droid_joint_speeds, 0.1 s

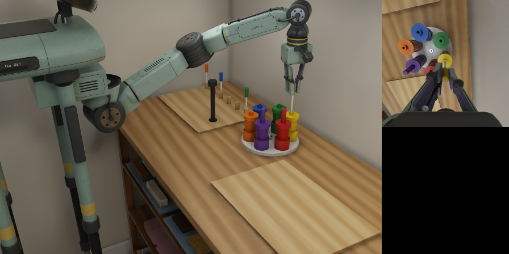R joints -6 115 84 49 -105 -110 -126, 812 -216 207, 1 0 -100, 98 -18 1, 13. Torso joints 610. Base. Camera -53 -1269 747, 37 81 -45, 90 -43 -3

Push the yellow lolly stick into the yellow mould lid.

[-0.20, -0.08, 0.21, 0.44, -0.17, 0.33, -0.17, 0.92, -0.005, 0.000, 0.000, 0.00]
